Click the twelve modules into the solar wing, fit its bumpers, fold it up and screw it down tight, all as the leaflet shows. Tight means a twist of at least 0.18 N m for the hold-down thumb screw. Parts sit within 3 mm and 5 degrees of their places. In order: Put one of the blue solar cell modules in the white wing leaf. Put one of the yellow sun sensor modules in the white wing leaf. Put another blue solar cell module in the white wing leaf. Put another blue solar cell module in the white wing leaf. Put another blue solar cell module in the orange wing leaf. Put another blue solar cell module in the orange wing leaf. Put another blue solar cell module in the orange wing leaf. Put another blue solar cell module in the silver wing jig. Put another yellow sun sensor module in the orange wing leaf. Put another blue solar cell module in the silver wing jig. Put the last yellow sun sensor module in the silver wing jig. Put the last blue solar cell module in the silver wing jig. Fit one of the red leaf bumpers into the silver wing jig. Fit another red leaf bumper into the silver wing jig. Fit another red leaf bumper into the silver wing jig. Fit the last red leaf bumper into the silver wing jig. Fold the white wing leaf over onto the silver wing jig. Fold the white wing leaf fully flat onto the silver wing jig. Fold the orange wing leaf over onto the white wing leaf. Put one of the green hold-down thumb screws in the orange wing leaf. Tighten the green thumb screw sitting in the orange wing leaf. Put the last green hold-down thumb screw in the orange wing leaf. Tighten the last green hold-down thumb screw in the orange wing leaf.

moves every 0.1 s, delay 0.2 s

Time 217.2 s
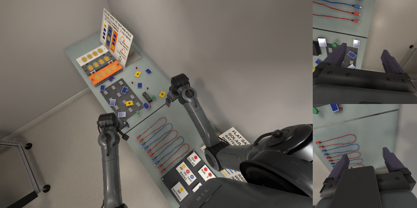C568 R529701337500600500578500562094e565653254 L448705289500600500421500438094e466648200 E462568

hold
L499500500
L497501499500500501500
L492502498501500502500
L487504496501501503500
L482506494501501504500
L478506492502502505500
L473507490502502506500
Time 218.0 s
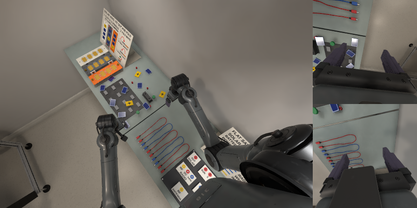C568 R529701337500600500579500562094e565653254 L446705289498600501421499438094e464648199 E462568

L468507488502502507500
L464507488503503508500
L461506486503504508500
L457506483503505509500
L454504481503506510500
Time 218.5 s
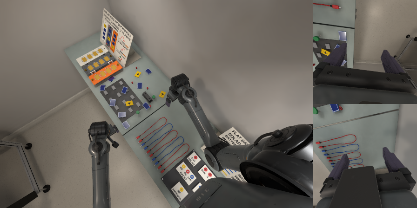C568 R529701337500600500579500562094e565653254 L429709283485599505419491442094e456649191 E462568

L452502479503507511500
L450499478503507512500e470493470
L449497476502508512500e468490469
L448494475502510512500e469487468
L449491474502511512500e470484467
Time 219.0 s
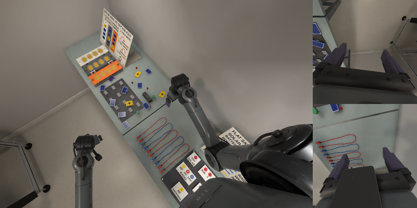C568 R529701337500600500579500562094e565653254 L404711272467594513416478450094e442648178 E462568

L450488473501511512500e470481466
L452485472500513512500e470478466
L455483471500514511500e470474465
L458482470499514510500e471470466
L460481469498515509500e473467467
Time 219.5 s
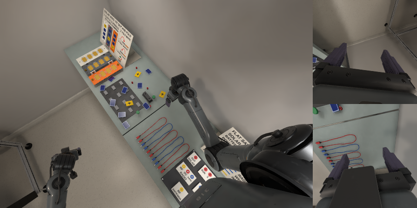C568 R529701337500600500579500562094e565653254 L376705258451584524415459468094e425638160 E462568

L464482467497516508500e475463467
L468483464496516506500e477460469
L472483462495516504500e479456471
L476482462495516502500e482454473
L480481461494515500500e484452476
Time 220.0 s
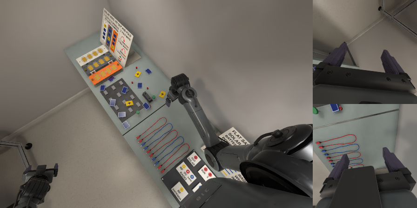C568 R529701337500600500579500562094e565653254 L357696242446577534417445492094e411619141 E462568

L483479460493515499500e486450479
L486478460492514499500e488449483
L490477460492514497500
L493475461491513496500
L494473461490511496500
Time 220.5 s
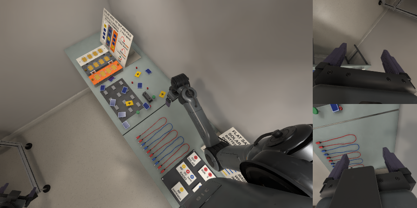C568 R529701337500600500579500562094e565653254 L344684218457581540421445526094e402592129 E462568

L497472462490510495500
L500471463491509494500
L502471465491508493500
L503470468490507493500e503457504
L504470470490505494500e503459508
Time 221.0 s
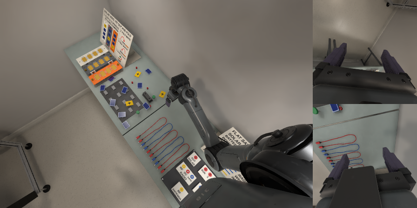C568 R529701337500600500579500562094e565653254 L342671199470590533424457549094e400563126 E462568

L505470472491504494500e505462508
L506471475492504493500e506465509
L506472477492503494500e506467511
L507473480492502495500e506470511
L507475482493501495500e506474511
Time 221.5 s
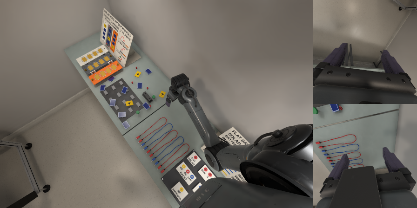C568 R529701337500600500579500562094e565653254 L345653181486597518427477564094e403541129 E462568

L506477484494500495500e506477511
L506479487494500495500e506480511
L506481489495500496500e505483510
L505484491496499497500e504486508
L504487493497499497500e503489507
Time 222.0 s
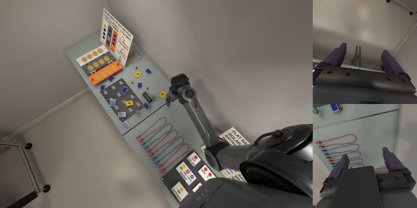C568 R529701337500600500579500562094e565653254 L348639171495600506426493567094e407527135 E462568

L503491496498500497500
L502494497498500499500
hold
hold
L500500500
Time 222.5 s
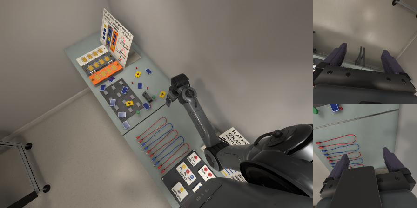C568 R529701337500600500579500562094e565653254 L350633168500600500426500567094e408522138 E462568

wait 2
B501501498
B502504492
B505508483
B508513473
B511518464
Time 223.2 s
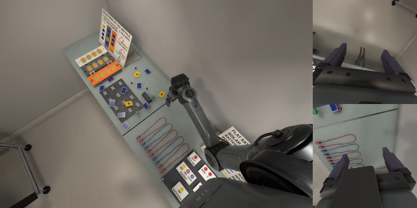C568 R529701337500600500579500562094e565653254 L351633168500600500425500567094e409522138 E462568

B514522455
B517526447
B519529441
B521531435
B523533429
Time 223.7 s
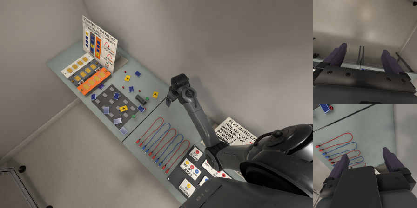C568 R529701337500600500579500562094e566653255 L351633168500600500425500567094e412522136 E462568

B524535425
B525537422
B526538421
B526538420
B526538421
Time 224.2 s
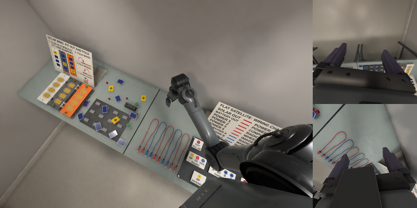C568 R529701337500600500579500562094e565653254 L351633168500600500425500567094e408522138 E462568

B526537422
B525535425
B523533429
B520531435
B518529441
